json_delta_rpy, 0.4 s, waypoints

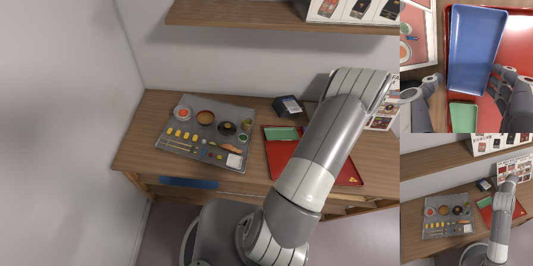R 632 -349 41, 10 2 -99, -98 -15 -11, 107, tips 0 -66 176, 30 65 178, 0 64 178, -30 64 178. Base. Camera 11 170 766, 56 11 -82, 19 -98 0

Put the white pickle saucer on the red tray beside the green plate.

{"arm": {"position": {"x": -2.0, "y": -0.4, "z": 22.0}, "rotation": {"roll": -0.1, "pitch": 0.8, "yaw": 0.0}, "thumb": {"thumb_x": 0.0, "thumb_y": -0.6, "thumb_z": -0.1}, "index": {"index_x": 0.0, "index_y": -2.0, "index_z": 0.1}, "middle": {"middle_x": 0.0, "middle_y": -0.2, "middle_z": 0.0}, "ring": {"ring_x": 0.0, "ring_y": 0.3, "ring_z": 0.0}}, "base": {"forward": 0.3, "left": 0.0, "turn_left": 0.0}}
